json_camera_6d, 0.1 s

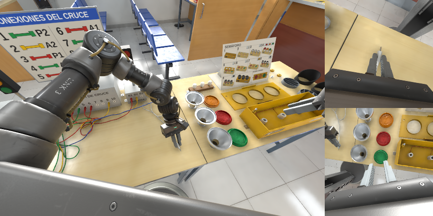R 432 3 404, -25 30 92, 81 -46 37, 26. L 75 177 598, 24 91 35, -90 34 -27, 12. Base. Camera 614, 0 -62 -78
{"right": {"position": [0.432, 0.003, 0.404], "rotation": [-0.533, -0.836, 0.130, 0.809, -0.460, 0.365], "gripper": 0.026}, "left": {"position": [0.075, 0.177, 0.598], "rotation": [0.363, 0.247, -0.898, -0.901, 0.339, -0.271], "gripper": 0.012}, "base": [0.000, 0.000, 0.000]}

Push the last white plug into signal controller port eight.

{"right": {"position": [0.431, 0.003, 0.403], "rotation": [-0.534, -0.836, 0.129, 0.809, -0.460, 0.365], "gripper": 0.026}, "left": {"position": [0.063, 0.145, 0.566], "rotation": [0.428, 0.220, -0.877, -0.859, 0.399, -0.319], "gripper": 0.000}, "base": [0.000, 0.000, 0.000]}
